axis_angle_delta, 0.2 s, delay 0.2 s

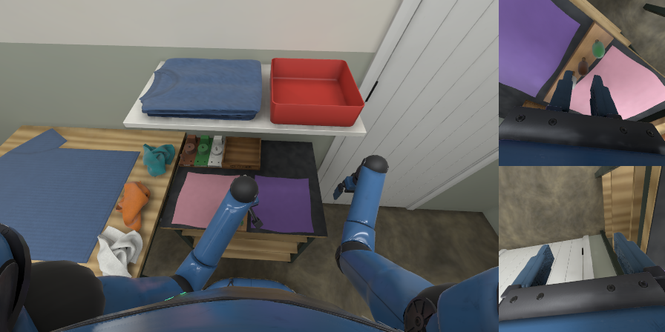R 516 -396 23, 0 0 -100, 0 100 0, 94. L 409 47 95, 19 7 -98, -39 92 0, 30. Head 3 54. Camera 103 4 794, 58 3 -81, 5 -100 0

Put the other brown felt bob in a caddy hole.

right position: 0.0 0.0 0.0; rotation: -0.02 -0.01 -1.00 0.1
left position: 0.0 0.0 -1.2
head: 0.1 0.0
